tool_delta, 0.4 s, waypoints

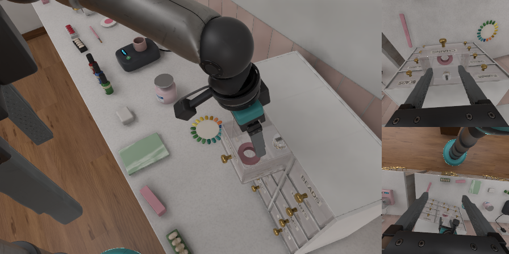R -138 199 109, 0 100 0, -54 0 84, 80. L 80 424 280, 25 96 9, -32 0 95, 60. Camera 738, -6 81 59, 100 8 0

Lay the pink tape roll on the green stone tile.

R500500501 L514501557
